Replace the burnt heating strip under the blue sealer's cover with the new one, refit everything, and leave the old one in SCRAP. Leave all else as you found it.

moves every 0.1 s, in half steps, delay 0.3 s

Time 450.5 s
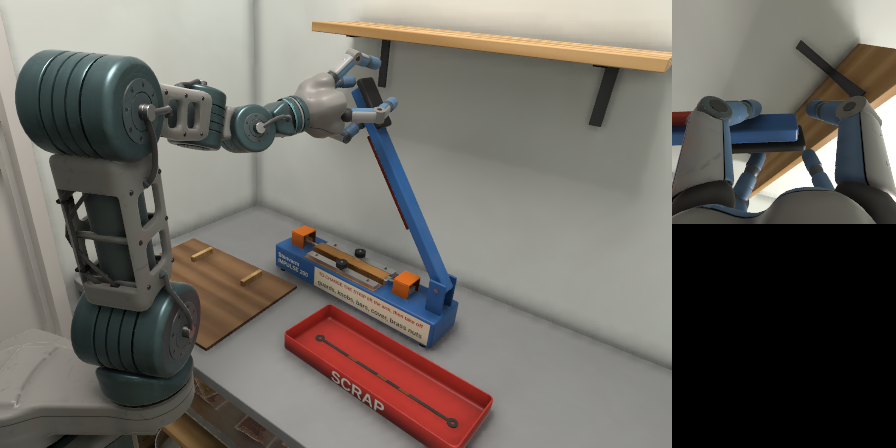C526 R517542470571489569501401483084t500448658i551500657m500551657r448500657e450527364

R447576544469488486500
R450580542469486486500
R453582538469486486500
R453584538467490487500
R454584540465494488500
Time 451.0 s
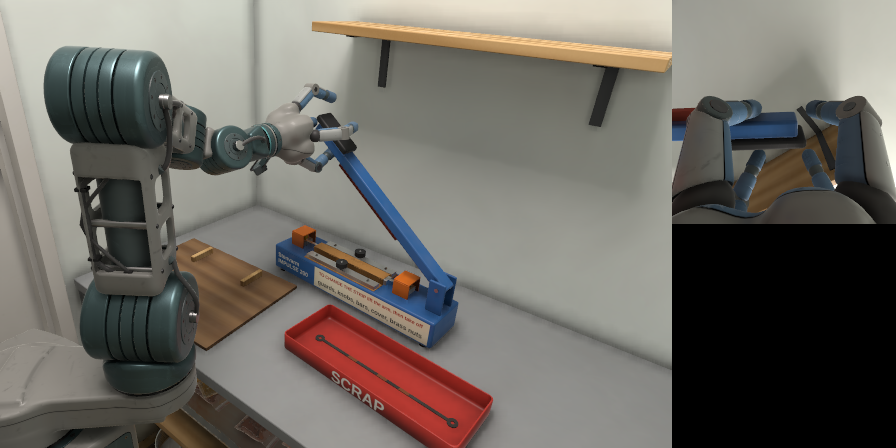C526 R502562483562502579488401512084t500448658i551500657m500551657r448500657e449527375

R454582540465498488500t500502499
R456576536468504488500e474518577
R460570534471506489500
R464566530473508490500
R468562529476508491500t500501500
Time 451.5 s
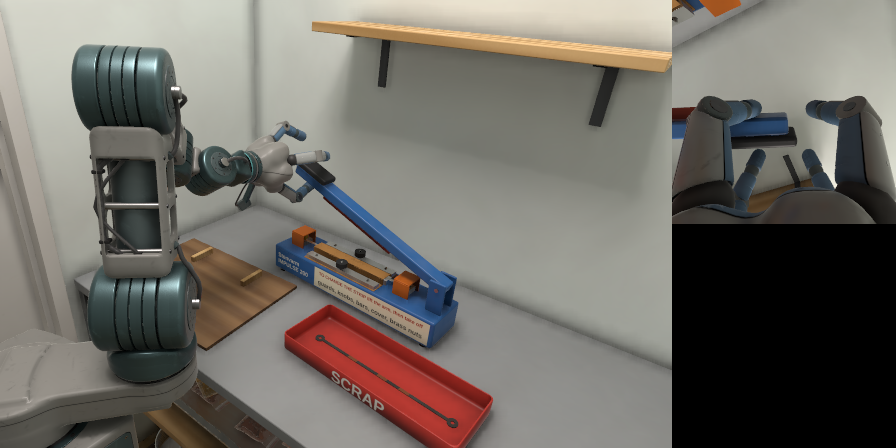C526 R489585493558519579475412540084t500448657i551500657m500551657r448500657e445530393

R474558524479506491500
R484552516482506492500t500501501
R488548511484506493500
R492544509487504494500
R496538505488504495500
